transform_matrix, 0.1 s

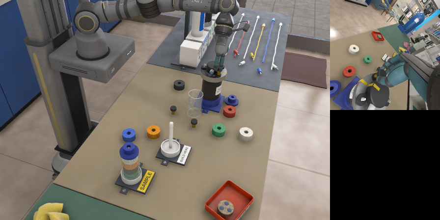R 629 -22 201, 0 0 -100, 4 -100 0, 17, tips 14 24 104, 19 54 105, 3 53 105. Base. Camera 783 -994 830, -27 70 -66, 93 37 1
matrix: 0.999 0.042 0.003 0.629 0.042 -0.999 0.002 -0.022 0.003 -0.002 -1.000 0.201; gripper: 0.017; thumb: 0.014 0.024 0.104; index: 0.019 0.054 0.105; middle: 0.003 0.053 0.105
base: 0.000 0.000 0.000

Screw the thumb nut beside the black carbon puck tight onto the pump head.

matrix: 0.998 0.059 -0.006 0.628 0.059 -0.998 -0.002 -0.022 -0.006 0.001 -1.000 0.201; gripper: 0.003; thumb: 0.014 0.027 0.103; index: 0.018 0.051 0.104; middle: 0.003 0.052 0.104
